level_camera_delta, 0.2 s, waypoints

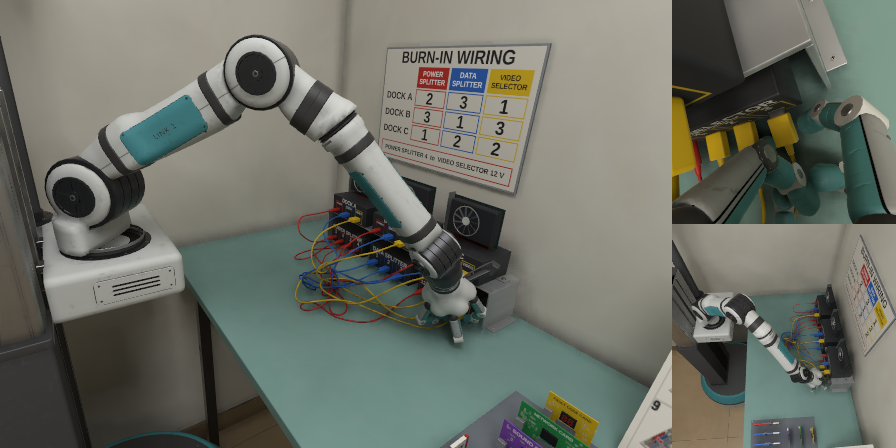R 292 480 721, 41 79 45, -54 61 -58, 39, tips 0 28 100, 25 -1 142, 16 22 108, -16 22 108, -19 2 148. Base. Camera 1305, 2 36 93, 100 -6 0

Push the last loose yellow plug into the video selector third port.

R501500500500500500499t500500500i489497501m500500500r500500500l495484500 B500500500
